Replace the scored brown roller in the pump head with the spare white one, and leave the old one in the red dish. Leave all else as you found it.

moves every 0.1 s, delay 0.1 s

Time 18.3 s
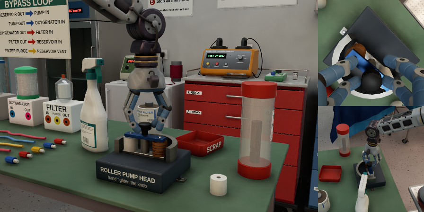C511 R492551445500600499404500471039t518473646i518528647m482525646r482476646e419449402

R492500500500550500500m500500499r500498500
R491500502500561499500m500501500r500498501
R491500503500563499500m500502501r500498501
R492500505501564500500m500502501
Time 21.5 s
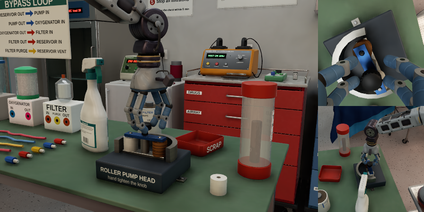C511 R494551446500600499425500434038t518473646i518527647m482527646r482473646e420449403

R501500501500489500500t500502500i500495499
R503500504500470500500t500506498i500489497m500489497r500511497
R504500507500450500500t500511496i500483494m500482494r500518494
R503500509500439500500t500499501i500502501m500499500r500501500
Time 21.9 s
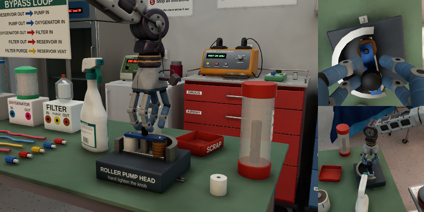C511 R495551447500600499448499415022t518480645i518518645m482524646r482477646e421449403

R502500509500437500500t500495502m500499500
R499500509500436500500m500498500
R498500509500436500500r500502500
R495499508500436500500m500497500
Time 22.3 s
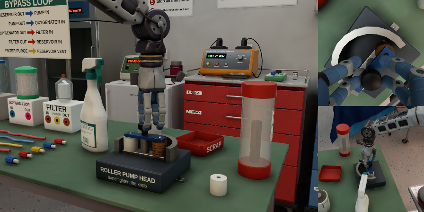C511 R495551450500600499534499406027t518478646i518521647m482524647r482476647e422450405

R494500507500436500500
R492500505500437500500m500497500r500503499
R492500504500437500500m500496499
R490499502500436500500r500504499
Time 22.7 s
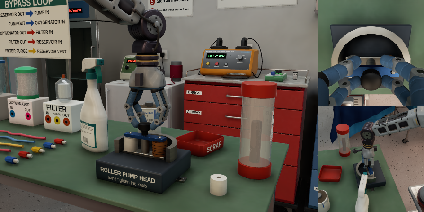C511 R492551453500600499594499467028t518478646i518522647m482524647r482476647e421449406

R490500500500436500500m500496499
R491500497500437501500
R492500495499437501500r500504499
R493499493499436500500m500495499
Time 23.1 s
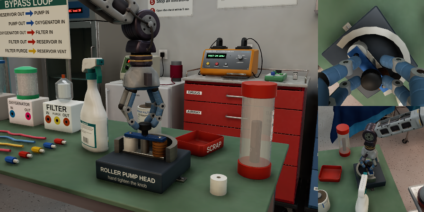C511 R489551453500600499585500553028t518478646i518522647m482524647r482476647e419449404

R494499492500436500500r500505499
R497500491500436501500m500495498
R499500491500437501500
R501500491500437500500m500494498r500505498
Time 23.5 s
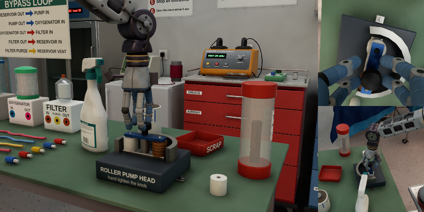C511 R487551449500600499510501599028t518478646i518522647m482524647r482477647e416448402

R502499491500436500500
R505499491500436500500
R507500493500436500500m500494498
R508500495500436500500m500493498r500506499
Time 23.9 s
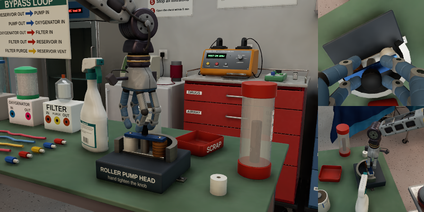C511 R488551446500600500429500570028t518478646i518522647m482524647r482477646e416448401

R509499496499436499500
R509499498500437499500
R509500500500441500500
R506500501500461500500m500492498r500506498
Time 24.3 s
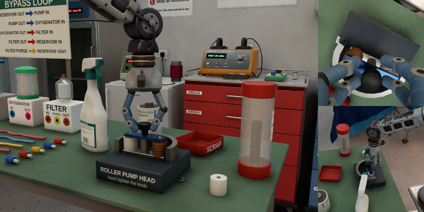C511 R492551445500600499401500489028t518478646i518522647m482524647r482477647e417448402

hold
R500499500500497500500r500506498
hold
Rm500492498
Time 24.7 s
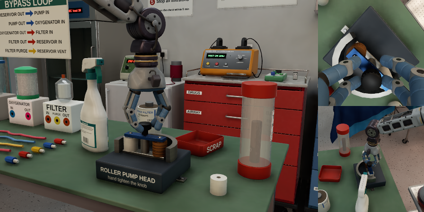C511 R493551445500600499406500465028t518478646i518522647m482524647r482477647e419448402

Rt500498500i500502500m500493498r500505498
R500500499500502500500t500495500i500506500m500497498r500501498
R500500499500504500500m500498498r500500499
R499499499500506500500m500499499r500500499
R498499500500511500500m500499499r500499500
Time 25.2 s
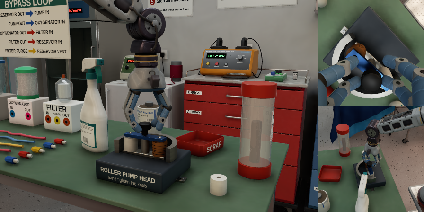C511 R492551445500600499405500469038t518473646i518527647m482524646r482476646e419448402

R495500500500530500500m500499500r500499500
R493500500500550500500m500500499r500499500
R491500501500560500500m500501500r500498501
R491500503500563500500r500498501
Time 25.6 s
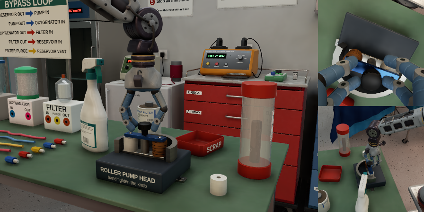C511 R490551445500600499402500518039t518473646i518528647m482525646r482475646e417448401

R492500505500564500500m500501501
R494500507500564500500m500502501r500499500
R495500509500563500500
R497500509500563500500
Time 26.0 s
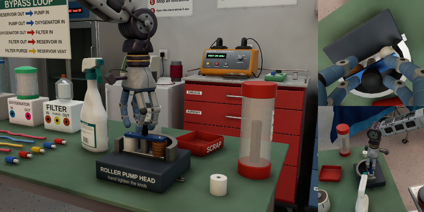C511 R487551447500600499452501588039t518473646i518528647m482527646r482473647e415448401

R499500509500564500500
R501501509500564500500
R503501509500564499500
R505500508500564499500
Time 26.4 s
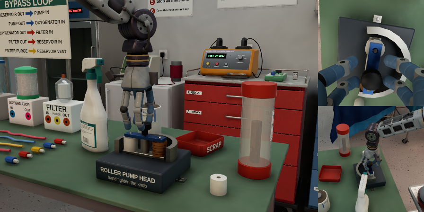C511 R487551451500600499539501592039t518473646i518528647m482527646r482473646e416448403

R507500507501563500500
R508500505501563500500
R509500502500564500500
R509500501500564499500
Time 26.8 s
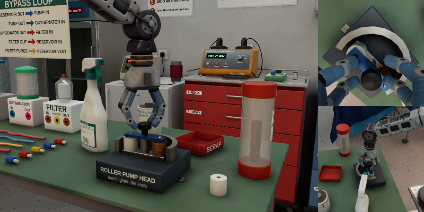C511 R490551453500600499596500527039t518473646i518528647m482527646r482473646e419449405

R510500499500563499500
R509500497500563499500
R508500495500564500500
R507500493501564500500
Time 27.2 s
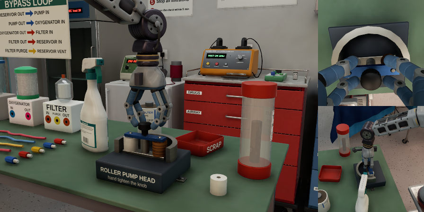C511 R494551452500600499581499442039t518473646i518528647m482527646r482473646e421450406

R505500492501563499500
R503500491500563499500
R500500491500564500500
R499500490500564500500
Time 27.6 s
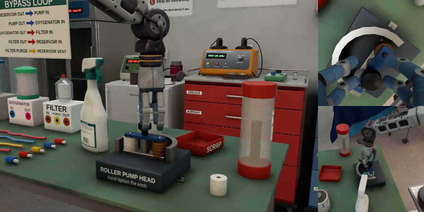C511 R495551449500600499505499400039t518473646i518528647m482527646r482473646e422450405

R497500491500563500500
R496500492500559500500
R496500495500539500500
hold
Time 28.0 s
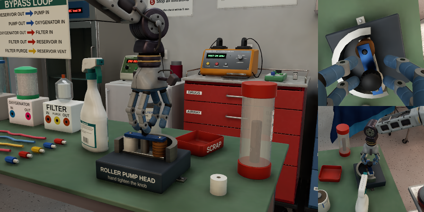C511 R494551446500600499434500425039t518473646i518528647m482527646r482473646e420449403

hold
R500500501500500500500
hold
R500500500
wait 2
R500500500500498500500t500503500i500496500m500497500r500503500
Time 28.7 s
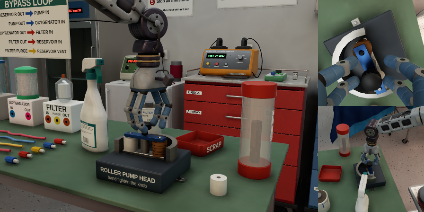C511 R494551446500600499424500435039t518473646i518528647m482527646r482473646e420449403

R501500500500496500500t500501500i500497500m500498500r500502500
R501500501500494500500t500507498i500489497m500490497r500510497
R501500502500489500500t500502500i500498500m500498500r500502500
R502500504500470500500t500502500i500497500m500496500r500503500
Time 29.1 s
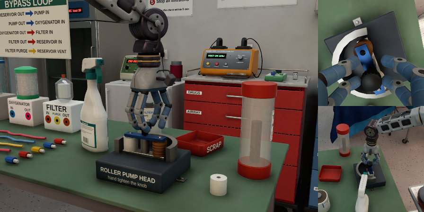C511 R494551446500600499429500430028t518477646i518521645m482524646r482476646e420449403

R504500507500450500500t500506498i500490497m500487496r500512496
R504500509499439500500t500513495i500480492m500478492r500522492
R502500509499437500500t500511496i500483493
R499499509500437500500t500494503i500511504m500500501r500500501
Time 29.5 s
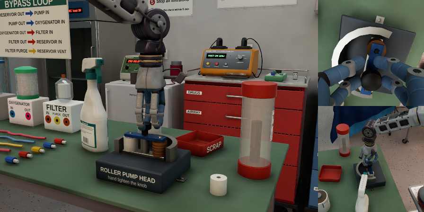C511 R495551449500600499490499401006t518487643i518508641m482523646r482478646e422449404

R497499509500437501500
R495500508500436501500
R494501507500436500500m500498500
R493500505500436500500r500502500
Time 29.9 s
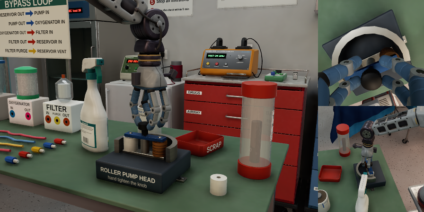C511 R494551452500600499571499430027t518478646i518521647m482524647r482476647e422450406

R492499504500437500500r500503500
R491500502500437501500m500497499
R490500499500436501500
R491500497500436501500m500497499r500504499
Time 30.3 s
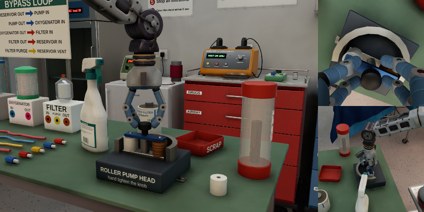C511 R491551453500600499599500512028t518478647i518522647m482524647r482476647e420449405

R491499495500437500500m500497499
R493500494500437500500m500496499r500504499
R494500492500436500500
R497500491500436501500r500504499
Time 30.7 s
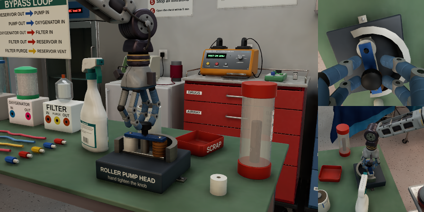C511 R487551451501600499553500585028t518478647i518523647m482524647r482476647e417448403

R498500491500436500500m500495499r500505499
R501500491499437500500
R502499491499437500500
R505500492499436500500
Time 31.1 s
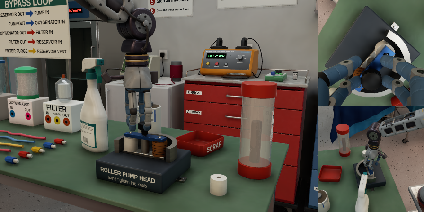C511 R487551448500600499467501594028t518478647i518523647m482524647r482477647e415448401

R506500492500436500500m500494498r500505498
R508499494500436500500
R509498496500436500500r500506498
R509498499499436500500
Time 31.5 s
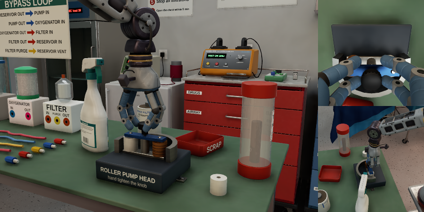C511 R490550445500600499405500532028t518478647i518523647m482524647r482477647e416448401

R509498500499441500500m500493498
R506498501500461500500
hold
hold
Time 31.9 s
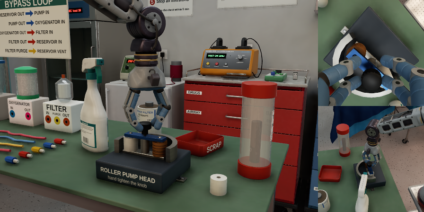C511 R493550445500600499406500466028t518478647i518523647m482524647r482477647e418448402

R500499500500500500500m500492498
Rr500507498
Rt500498500i500502500m500494498r500505498
R500499499500502500500t500494500i500505500m500498498r500501498
R499499499500504500500t500495500r500500498
R499499499500506500500m500499499r500500499
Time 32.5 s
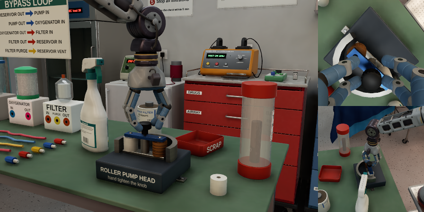C511 R493550445500600499406500467035t518474647i518525647m482524646r482476646e418448402

R498500500500511500500r500499499
R496500500500530500500m500500499r500499500
R492500500500550500500m500501500
R491500501500561500500r500498501
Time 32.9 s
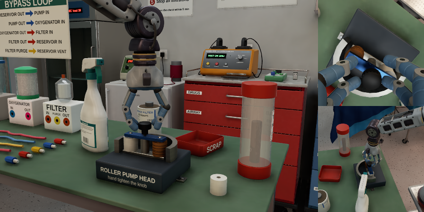C511 R491550445500600499400500496039t518473647i518527647m482525646r482475645e418448402

R491500503500563500500m500501501r500498501
R492500505500563500500m500502501r500498501
R493500507500564499500
R495501508500564499500
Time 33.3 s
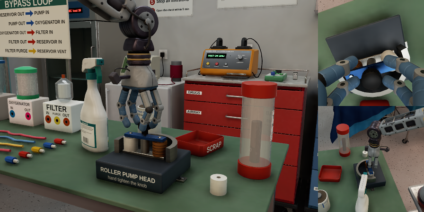C511 R488550446500600499434501575039t518473647i518527647m482527646r482473646e415448401

R497501509501564500500
R500501509501563500500
R501500510501563500500
R503500509500564500500
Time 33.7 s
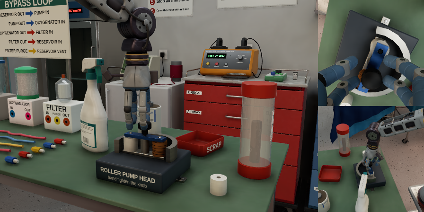C511 R487550449500600499507501600039t518473647i518527647m482527647r482473646e416448402

R505500508500564500500
R507501507500563500500
R508501505501563500500
R509500503501564499500
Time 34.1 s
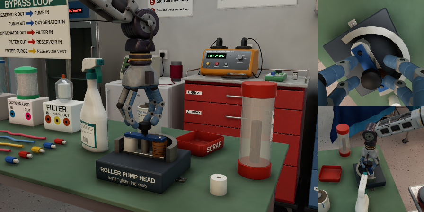C511 R489550453500600499588501548039t518473647i518527647m482527647r482473646e418449404

R510500501500564499500
R509500499500564500500
R509501496500563500500
R508500494500563499500
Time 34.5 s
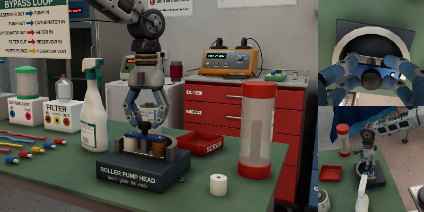C511 R493550453500600499592500461039t518473647i518527647m482527647r482473646e421449406

R507500494500564499500
R505500492500564500500
R503500491501563500500
R501500490500563500500
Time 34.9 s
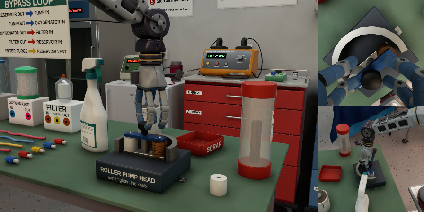C511 R495550450500600499527499404039t518473647i518527647m482527647r482473646e422450405

R499500491500564499500
R497501491500564499500
R495500492500559500500
R496500495500538500500
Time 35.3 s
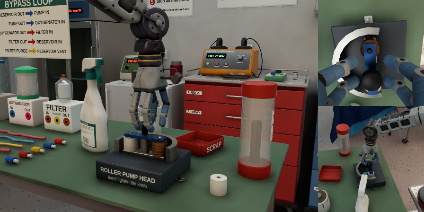C511 R495551446501600499442500419039t518473647i518527647m482527647r482473646e421449403

R498500499500516500500
hold
hold
R501500500500498500500t500502500i500498500m500498500r500501500
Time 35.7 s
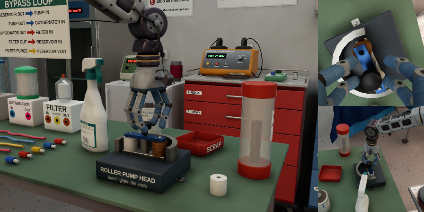C511 R494551446500600499424500435039t518473647i518527647m482527647r482473646e420449403

R501500500500496500500t500505500i500495500m500495500r500505500
R501500501500494500500t500505499i500493499m500493499r500507499
R501500502500489500500t500501500i500499500m500499500r500501500
R503500504500470500500t500501499i500498499m500497499r500502499
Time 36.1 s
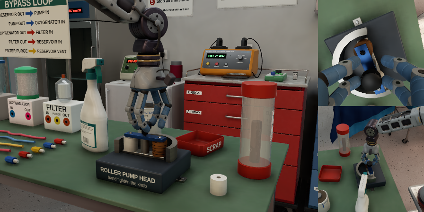C511 R494551446500600499428500430029t518477646i518522646m482524647r482476646e420449403

R504500507500450500500t500507498i500490497m500488497r500511497
R503500509499439500500t500513496i500482494m500480493r500519494
R501500509499437500500t500513496i500482493m500478492r500521493
R499500509500436500500t500494503i500509503m500499501r500500501
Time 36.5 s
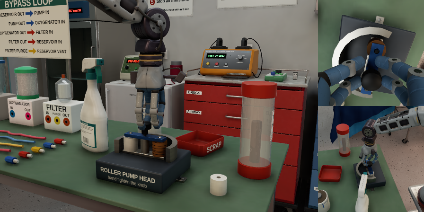C511 R495551449501600499489499401008t518486643i518511642m482523646r482478646e421449404

R497500509500436501500t500489504
R495500508500436501500i500514505
R494500507500437500500
R493500505500437500500m500497499
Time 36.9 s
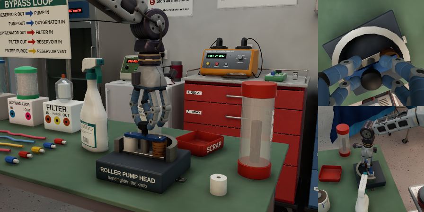C511 R494550452500600499571499430027t518478646i518521646m482524648r482476647e422450406

R491500504500436500500r500502500
R491500502500436500500r500503499
R490499499500436500500m500497499
R491500497500437501500r500504499
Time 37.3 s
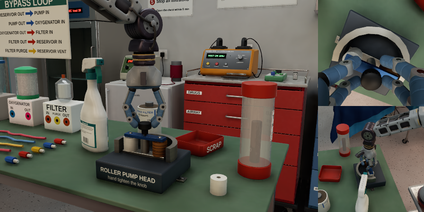C511 R490550453501600499599499512028t518478647i518522646m482524647r482476647e420449405

R492500495500437501500m500496498
R493500494500437500500
R494499492500436500500r500504499
R496499491499436500500m500495499
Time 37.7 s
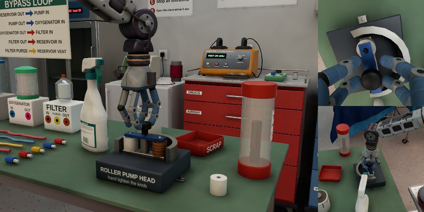C511 R487550451501600500553500585028t518478647i518522646m482524647r482476647e417448403

R498500491499436500500r500504499
R500500491499436500500r500504499
R503500491500436501500m500494499r500505499
R505500492500437501500
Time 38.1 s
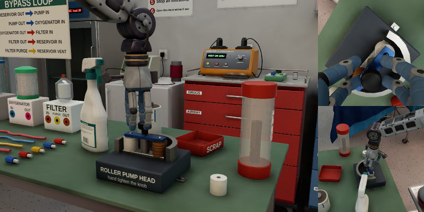C511 R487550448501600499466501594028t518478647i518522646m482524647r482477647e415448401

R507500493500437500500
R508499494500436500500
R509498496499436500500
R510498498499436500500m500494498r500505498
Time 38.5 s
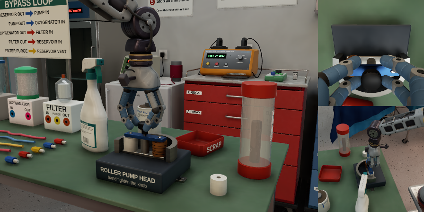C511 R490550445500600499405500532028t518478647i518522646m482524647r482477647e416448401

R509497500500441500500m500493498r500505498
R506498501500461500500r500506498
Rm500493498
hold
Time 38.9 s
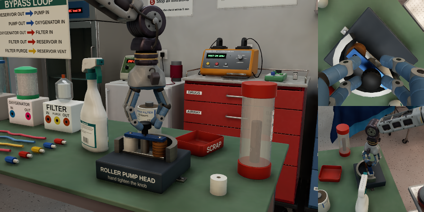C511 R493550445500600499406499466028t518478647i518522646m482524647r482477647e418448402

Rm500492498
Rt500498500i500502500m500494498r500504498
R500499500501501500500t500495500i500506500m500498498r500500499
R500499500501503500500m500499498r500499499
R499499500500506500500r500499499
R498500500500511500500m500500499
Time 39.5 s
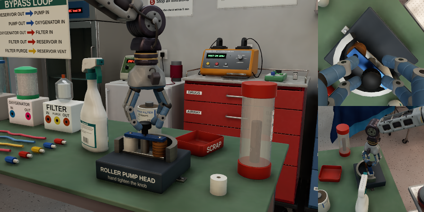C511 R493549445500600499406500467037t518474647i518526647m482524646r482476646e418448402

R496500499500528500500r500497501
R493501499500546500500m500501500
R491501501500556500500m500501501
R491500503500558500500m500502501
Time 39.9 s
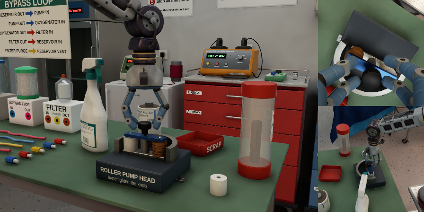C511 R491549444500600499400500504039t518473647i518528647m482525645r482474646e417448401

R493500504500559500500
R494501506500559500500
R495501507500558500500
R496500508500558500500
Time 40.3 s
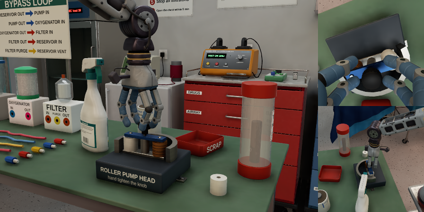C511 R488550446500600499435501576039t518473647i518528647m482527646r482473647e415448401

R498500508500559500500
R499501509500559500500
R501501509500558500500
R503500508501558499500
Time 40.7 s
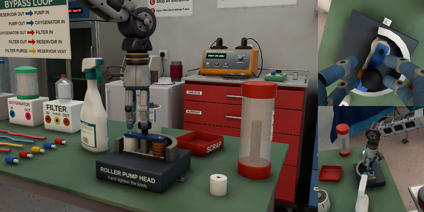C511 R487550449500600499512501599039t518473647i518528647m482527646r482473647e416448402

R506500507501558499500
R507500506500559500500
R508501505500559500500
R508500503500558500500
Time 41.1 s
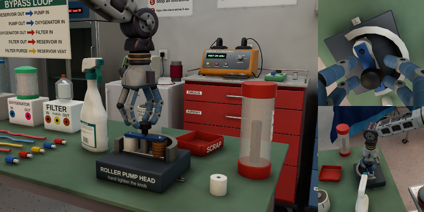C511 R489550453500600499581501559039t518473647i518528647m482527646r482473647e418449404

R508500501501558499500
R509501499500559500500
R508501497500559500500
R508501497500558500500
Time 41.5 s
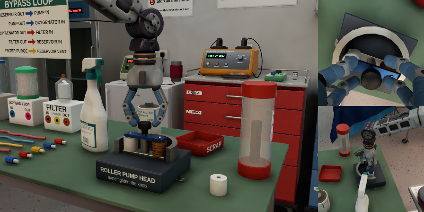C511 R492550453500600499598500480039t518473647i518528647m482527646r482473647e420449405

R506500495500558499500
R506500494500555499500
R503500495500536500500
R501500498500514500500
